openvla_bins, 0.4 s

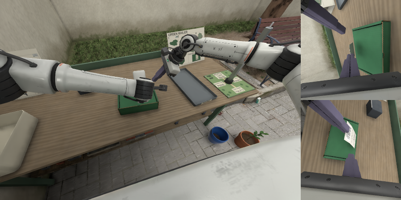R 25 -124 605, -52 41 75, -20 -91 36, 0. L -64 -83 563, -16 -20 97, 13 97 22, 0. Base. Camera 562, 0 -64 -77

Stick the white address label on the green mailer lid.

116 124 143 128 128 128 0 129 139 140 128 128 128 2 128 128 128
